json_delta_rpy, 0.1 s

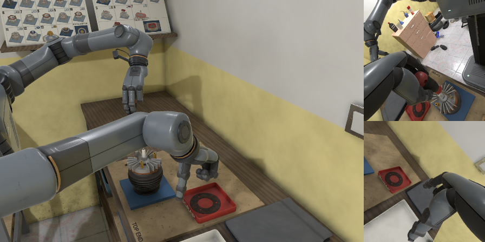R 518 -341 282, 0 1 -100, 94 35 0, 71, tips 17 -13 122, 29 105 124, 6 43 74, -13 40 66. L 490 53 348, 0 1 -100, 52 86 0, 30, tips 16 -24 123, 26 -73 125, 6 -68 123, -13 -42 57. Base. Camera 223 -862 738, 40 81 -43, 89 -45 -2

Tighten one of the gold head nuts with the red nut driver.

{"left": {"position": {"x": 0.2, "y": -0.2, "z": 0.6}, "rotation": {"roll": 0.2, "pitch": -0.3, "yaw": 11.0}, "grip": 0.40, "thumb": {"thumb_x": 0.0, "thumb_y": 1.6, "thumb_z": 0.0}, "index": {"index_x": 0.0, "index_y": -1.3, "index_z": 0.0}, "middle": {"middle_x": 0.0, "middle_y": -2.0, "middle_z": 0.5}, "ring": {"ring_x": 0.0, "ring_y": 0.5, "ring_z": 2.5}}}
